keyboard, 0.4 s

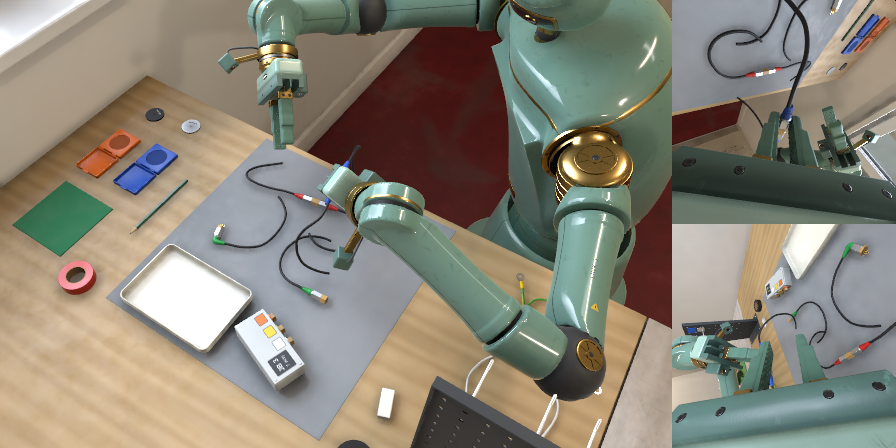R -87 708 706, 8 54 -84, -39 79 48, 29. L 1 727 611, -34 61 72, -72 -66 22, 13. Camera 885, 0 80 60, 100 0 0

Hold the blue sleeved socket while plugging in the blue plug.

R> r2 s2 i6 e2 j2 L> d41 f30 s15 k4 q8 l13 x13
